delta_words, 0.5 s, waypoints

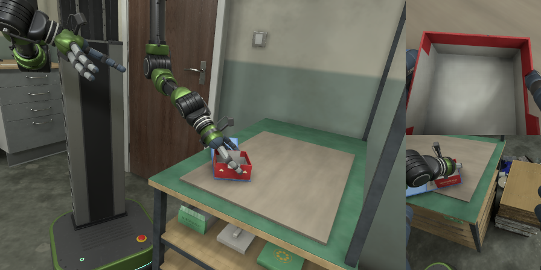R -247 79 687, 85 50 -16, -18 0 -98, 126, tips 0 -75 146, 12 74 147, -12 74 147. L 137 339 749, 73 68 5, 1 6 -100, 105, tips 0 62 145, 12 -60 147, -12 -60 147. Base. Camera 390, 3 33 94, 100 -9 0

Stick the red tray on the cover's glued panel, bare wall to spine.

R right 0 L down 7 close 15t500491502i500508501m500507501 B500500500
